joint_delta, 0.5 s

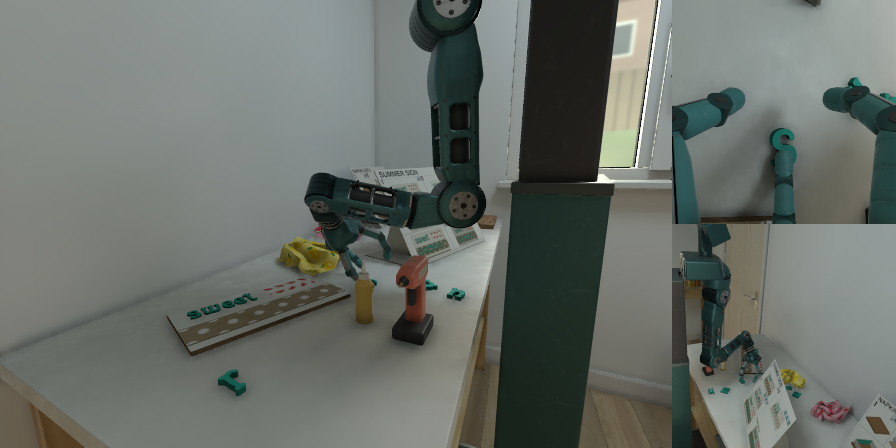R joints -34 -12 115 -48 -106 -150, 249 -20 39, -35 -51 -78, -90 41 14, 74, tips 0 -46 152, 40 23 152, -38 22 152. Torso joints 711. Base. Camera -142 619 287, 60 -78 -19, -80 -61 -3

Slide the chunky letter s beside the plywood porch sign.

R498498544479481476514t500501499i500500500m482511501 B500500500
